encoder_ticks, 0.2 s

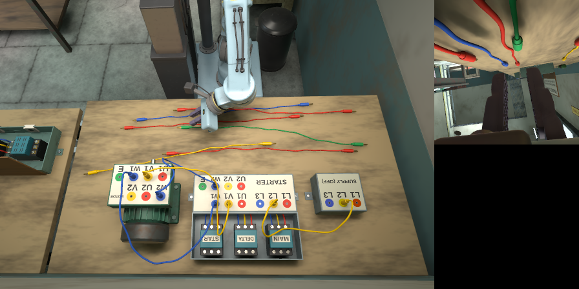R joints 110 6 21 130 -80 73 -73, -86 -335 52, -74 -3 -67, 3 -100 0, 19. Torso joints 291. Base. Camera 13 -753 779, -3 40 -92, 100 -1 -4
3305,2111,2288,3528,1133,2877,1216,19,291,0,0,2048

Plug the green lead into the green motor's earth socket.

3306,2115,2286,3528,1131,2876,1221,19,291,0,0,2048
